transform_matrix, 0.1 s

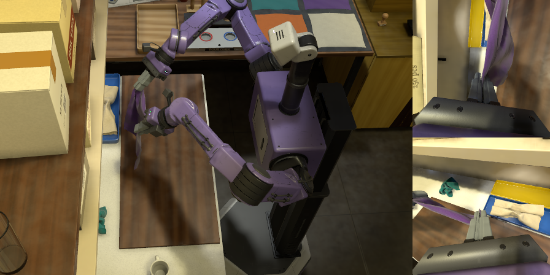R 533 -184 239, 67 37 -64, 48 -88 -1, 2. L 535 3 240, 66 -25 -71, -71 9 -70, 6. Base. Camera 494 979 1540, -11 -58 -81, -99 10 6
right matrix: 0.567 0.482 0.668 0.533 0.307 -0.876 0.372 -0.184 0.764 -0.006 -0.645 0.239; gripper: 0.002
left matrix: -0.240 -0.712 0.660 0.535 -0.963 0.091 -0.252 0.003 0.119 -0.697 -0.707 0.240; gripper: 0.006
base: 0.000 0.000 0.000

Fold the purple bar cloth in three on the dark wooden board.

right matrix: 0.567 0.483 0.668 0.538 0.308 -0.876 0.372 -0.181 0.764 -0.006 -0.645 0.235; gripper: 0.004
left matrix: -0.240 -0.712 0.660 0.541 -0.963 0.090 -0.252 0.006 0.120 -0.697 -0.707 0.237; gripper: 0.005
